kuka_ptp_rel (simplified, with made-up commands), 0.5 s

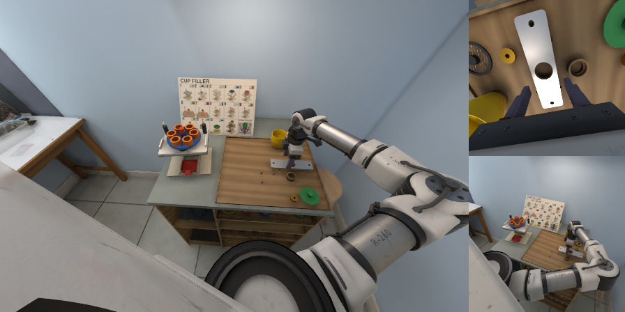R joints 48 97 -98 97 -83 81 118, 770 4 855, 0 1 -100, -94 -35 0, 66. Torso joints 610. Base. Camera 242 33 1401, 61 28 -74, 41 -91 0

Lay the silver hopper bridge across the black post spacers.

PTP_REL {A1 -0.36, A2 -0.79, A3 -1.01, A4 0.00, A5 -1.01, A6 -0.73, A7 0.55}
